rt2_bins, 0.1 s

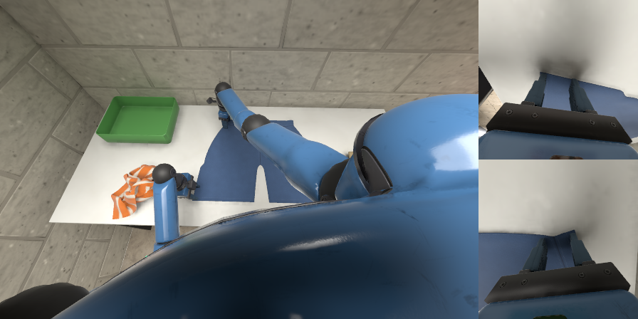R 689 -190 15, 0 0 -100, 81 -58 0, 46. L 364 83 17, -10 -23 -97, 91 -42 1, 46. Base. Head -22 63. Camera 87 -24 770, 42 -17 -89, -38 -93 0

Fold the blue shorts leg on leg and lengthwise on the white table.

0 128 128 128 128 128 128 130 128 128 129 128 128 128 130 128 128 128 128 128
